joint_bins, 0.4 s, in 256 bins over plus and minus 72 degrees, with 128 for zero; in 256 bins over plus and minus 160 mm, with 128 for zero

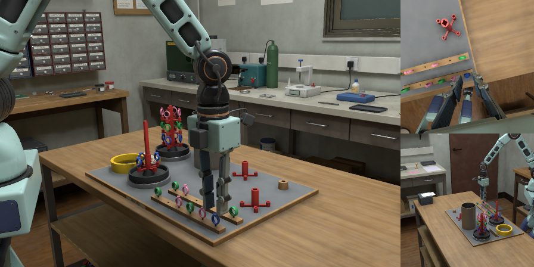R joints 9 27 1 117 -1 36 -33, 455 -62 78, 0 0 -100, 42 -91 0, 29. Torso joints 403. Base. Camera 215 -782 429, 27 93 -26, 96 -29 -3

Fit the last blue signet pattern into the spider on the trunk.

128 131 128 128 128 124 129 53 128 128 128 128
